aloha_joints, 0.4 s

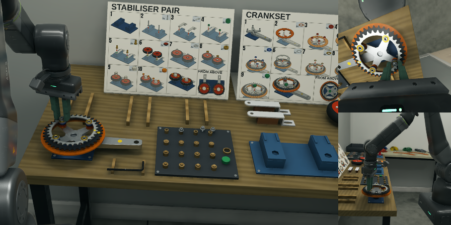R joints 0 34 100 0 47 -160, 485 -67 80, 0 0 -100, 35 94 0, 18. Torso joints 478. Base. Camera -441 -231 737, 81 -11 -57, -10 -99 5
[0.006, 0.585, 1.738, 0.004, 0.819, -2.796, 0.17, 0.478, 0.000, 0.000, 0.000]

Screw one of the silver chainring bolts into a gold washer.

[0.005, 0.586, 1.736, 0.003, 0.823, -2.886, 0.00, 0.478, 0.000, 0.000, 0.000]
